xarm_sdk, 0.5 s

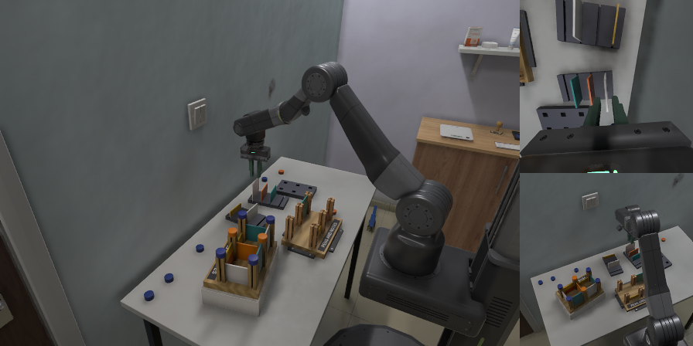R 669 -181 119, 0 0 -100, 99 14 0, 20. Base. Camera 121 838 747, 41 -78 -47, -89 -46 1
arm.set_servo_cartesian([669.2, -181.3, 119.4, -179.8, -0.1, 98.3])
arm.set_gripper_position(152)
base.move(0.0, 0.0, 0.0)

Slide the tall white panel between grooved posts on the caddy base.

arm.set_servo_cartesian([669.8, -182.3, 80.7, -179.7, -0.1, 97.8])
